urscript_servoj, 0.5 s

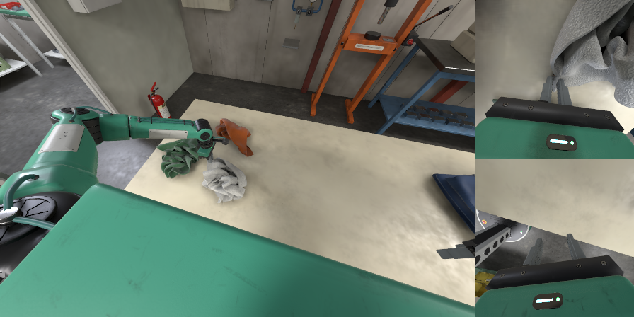R joints 70 105 -81 131 87 -78 -2, 328 -499 1021, 1 0 -100, 48 -88 0, 50. L joints 68 53 -97 100 72 -68 -36, 535 299 817, 0 -1 -100, -100 -5 0, 12. Torso joints 711. Base. Head 17 54. Camera 122 20 1491, 55 17 -81, 30 -95 0
servoj([1.2292, 1.8381, -1.4193, 2.2830, 1.5202, -1.3687, -0.0392]) # right
rq_move(140) # right
servoj([1.1783, 0.9237, -1.6977, 1.7431, 1.2503, -1.1792, -0.6206]) # left
rq_move(228) # left
set_torso([0.711])
set_base([0.000, 0.000, 0.0000])
set_head([0.3018, 0.9510])

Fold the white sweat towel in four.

servoj([1.2301, 1.8395, -1.4181, 2.2838, 1.5216, -1.3700, -0.0398]) # right
servoj([1.2734, 0.9492, -1.6736, 1.8595, 1.3057, -1.2896, -0.5614]) # left
rq_move(242) # left
set_base([0.000, 0.000, 0.0001])
